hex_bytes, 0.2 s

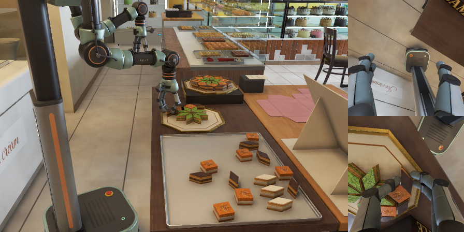R -20 512 1221, 0 100 0, -83 0 56, 22, tips 0 -20 146, 12 17 146, -12 21 147. L -181 344 1644, 0 100 0, 50 0 -87, 126, tips 0 75 145, 12 -74 147, -12 -74 147. Base. Camera 546, 0 41 91, 100 -1 0

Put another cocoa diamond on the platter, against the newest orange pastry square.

7CC7B5807800800800D88800800800800800800800800800800800800800800800000800800800800800800800800800800800800
